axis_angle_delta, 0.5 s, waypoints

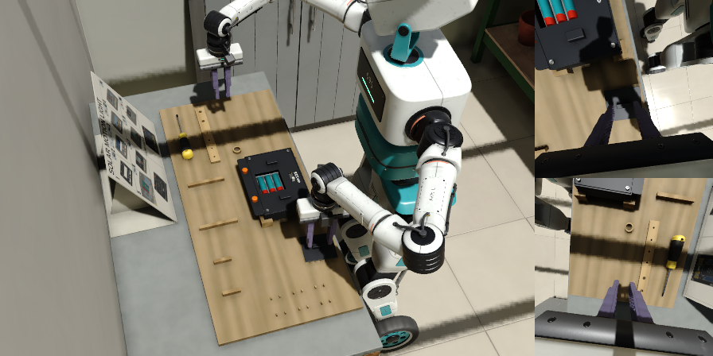R 500 -300 984, 0 0 -100, 100 8 0, 23. L 327 249 911, 0 0 -100, -100 3 0, 44. Base. Camera 665 1165 2312, -13 -63 -76, -98 20 0

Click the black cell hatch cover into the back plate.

right position: 0.0 0.0 0.0
left position: 0.1 0.0 -0.4; rotation: -0.68 0.54 -0.49 0.1; gripper: 5.2
base: 0.0 0.0 0.0
